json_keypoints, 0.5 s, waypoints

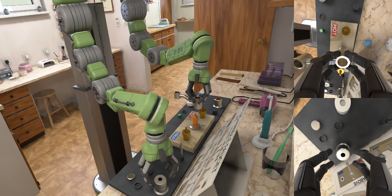R 542 -357 83, -1 0 -100, 60 80 0, 52, tips 19 -34 147, 18 34 146, -18 33 147, -18 -34 147. L 526 22 182, -5 0 -100, 99 9 -5, 7, tips 20 11 145, 18 -13 146, -18 -12 145, -18 12 146. Base. Camera 816 -739 593, -54 72 -43, 82 56 -10
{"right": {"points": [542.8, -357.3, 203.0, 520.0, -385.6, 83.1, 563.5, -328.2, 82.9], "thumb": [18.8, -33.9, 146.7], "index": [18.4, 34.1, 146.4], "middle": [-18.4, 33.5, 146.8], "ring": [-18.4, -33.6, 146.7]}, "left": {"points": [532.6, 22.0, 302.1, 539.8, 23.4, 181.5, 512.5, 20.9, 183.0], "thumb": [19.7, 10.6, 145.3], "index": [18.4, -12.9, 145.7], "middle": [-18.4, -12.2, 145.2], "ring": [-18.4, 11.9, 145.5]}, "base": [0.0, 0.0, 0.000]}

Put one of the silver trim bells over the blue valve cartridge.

{"right": {"points": [542.6, -357.3, 203.1, 519.9, -385.5, 83.2, 563.4, -328.2, 83.0], "thumb": [18.9, -34.2, 146.7], "index": [18.4, 34.2, 146.3], "middle": [-18.4, 33.9, 146.7], "ring": [-18.4, -34.1, 146.6]}, "left": {"points": [529.7, -2.0, 294.0, 532.1, -1.9, 173.6, 512.3, -4.0, 174.8], "thumb": [18.5, -3.1, 138.6], "index": [19.4, 11.2, 133.7], "middle": [-17.4, 9.8, 134.2], "ring": [-17.4, -11.1, 133.5]}, "base": [0.1, -0.1, 0.000]}
